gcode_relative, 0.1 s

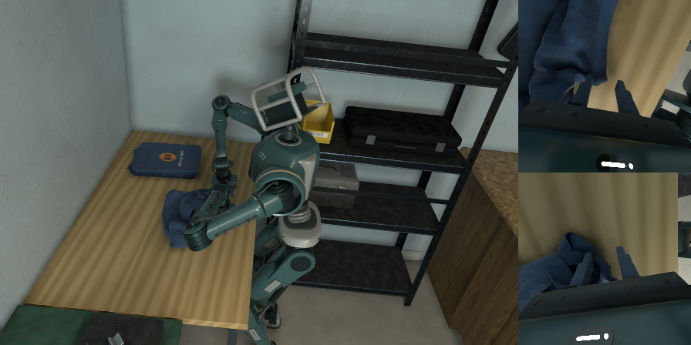R 262 -173 833, -11 -25 -96, -99 2 11, 42. L 253 40 829, -8 -17 -98, -100 0 8, 40. Base. Camera 151 1404 2025, -2 -83 -55, -99 -4 9

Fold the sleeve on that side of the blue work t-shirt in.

T1 G91 G1 X0.0 Y-0.6 Z4.4 A0.0 B-0.4 C0.0 S47.9
T2 G91 G1 X0.1 Y0.1 Z6.3 A0.1 B-0.1 C0.0 S47.9
